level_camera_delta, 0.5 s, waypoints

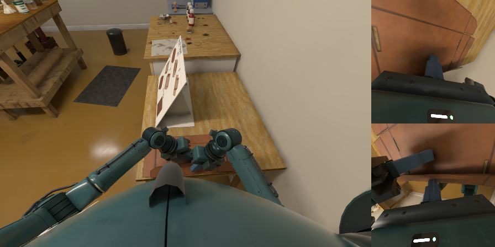R 32 574 253, -46 89 -5, 88 46 8, 0. L 19 590 311, 59 80 9, 80 -59 6, 0. Base. Head -5 50. Camera 606, 0 77 64, 100 0 0

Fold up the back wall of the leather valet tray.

R501508509501501500500 L500512500500500502500 B500500500
